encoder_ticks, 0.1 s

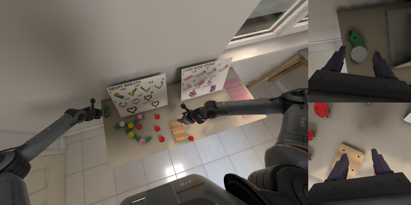R joints 69 65 -121 120 -27 -32 -90, 331 -266 108, 24 17 -96, 56 -83 0, 57. L joints 63 45 -104 76 -31 -14 -83, 562 304 70, 36 -12 -93, -31 -95 0, 66. Torso joints 585. Base. Camera 214 -16 892, 35 -10 -93, -28 -96 0
2834,2789,670,3408,1741,1685,1028,57,2769,2564,869,2911,1691,1892,1099,66,585,0,0,2048

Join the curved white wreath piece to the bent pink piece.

2834,2788,670,3408,1741,1685,1028,57,2744,2540,865,2869,1717,1903,1086,66,585,0,0,2048
